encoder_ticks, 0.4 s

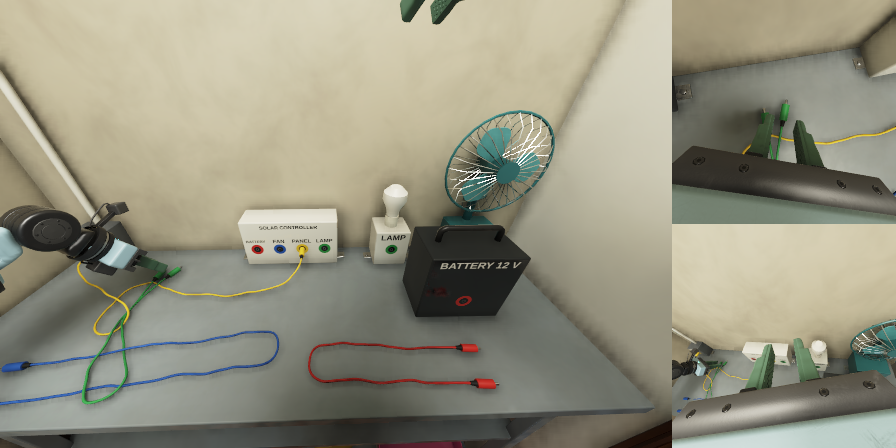R joints 154 25 -69 89 81 -82 45, 546 -44 1356, 77 37 -52, 43 -90 0, 28. L joints 111 80 -82 94 90 -57 -4, 565 502 905, 50 -15 -85, -28 -96 0, 28. Torso joints 369. Base. Camera 216 11 1291, 83 10 -54, 12 -99 0
3806,2331,1261,3065,2969,1116,2565,28,3308,2961,1111,3115,3077,1394,2008,28,369,0,0,2048

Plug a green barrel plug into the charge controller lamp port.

3806,2331,1261,3064,2969,1116,2564,28,3293,2939,1106,3096,3066,1410,2012,28,369,0,0,2048
